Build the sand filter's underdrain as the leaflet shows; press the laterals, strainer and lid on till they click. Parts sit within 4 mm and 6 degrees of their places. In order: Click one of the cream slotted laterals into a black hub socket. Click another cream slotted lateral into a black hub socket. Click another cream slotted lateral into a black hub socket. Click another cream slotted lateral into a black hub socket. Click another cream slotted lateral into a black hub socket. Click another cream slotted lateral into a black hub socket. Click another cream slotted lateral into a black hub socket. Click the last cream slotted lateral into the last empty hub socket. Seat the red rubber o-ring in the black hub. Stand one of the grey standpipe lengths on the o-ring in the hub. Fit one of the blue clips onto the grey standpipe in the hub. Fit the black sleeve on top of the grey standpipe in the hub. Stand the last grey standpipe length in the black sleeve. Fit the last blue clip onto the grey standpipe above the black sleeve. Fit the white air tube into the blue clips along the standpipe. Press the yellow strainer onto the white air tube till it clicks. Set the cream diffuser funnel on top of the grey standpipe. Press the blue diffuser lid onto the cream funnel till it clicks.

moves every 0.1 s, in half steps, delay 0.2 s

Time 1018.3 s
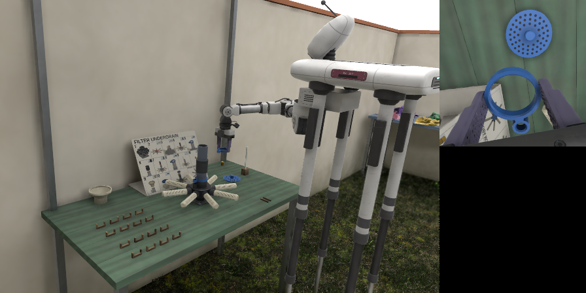C517 R508641708499600501576501435061e597579733

R463434388498502499500e426466483
R462434390500504500500e423464477
R462436390e418464470
R463436388499502502500e419460463
R462434390497502500500e418462458
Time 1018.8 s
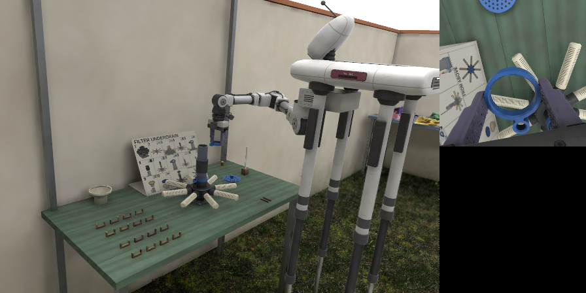C517 R497624678499600501575502433061e576569727

R462434390e419460451
R463436391500502500500
R465442395
R469456406499502502500
R475490427e451488456
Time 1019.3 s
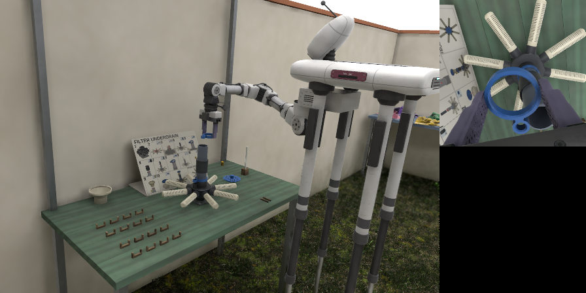C517 R488608652499600501573501432061e555559713

R483522449500502500500
R489538473
R496538489
R498524499
R500508500
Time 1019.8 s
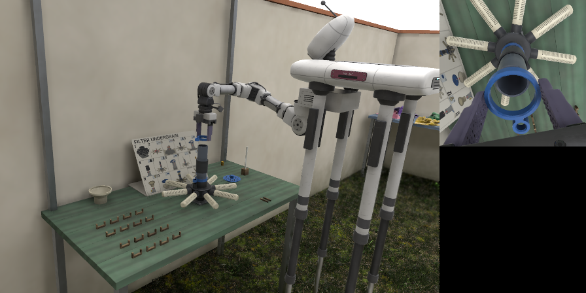C517 R484613640499600501573501431061e546559706

hold
hold
R500512500
R499524502
R499526502
R499522502e502506504
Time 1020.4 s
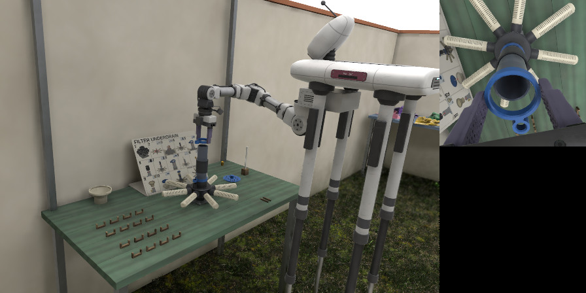C517 R484616640499600501573501431061e545561706

R500528500e500508503
R500536500e499514504
R500550500e498524506
R500558500e496528505
R501556498497500500500e498530506
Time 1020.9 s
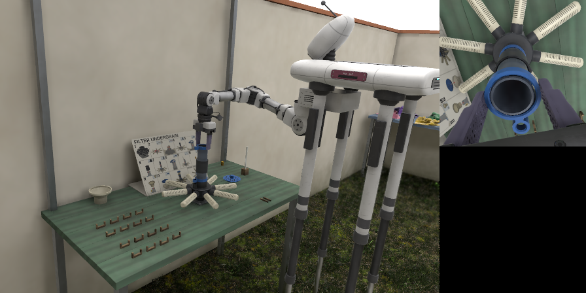C517 R484625640499600501573501431061e545565707

R498546499e497522503
R500532500
R500516500
R500506500
hold
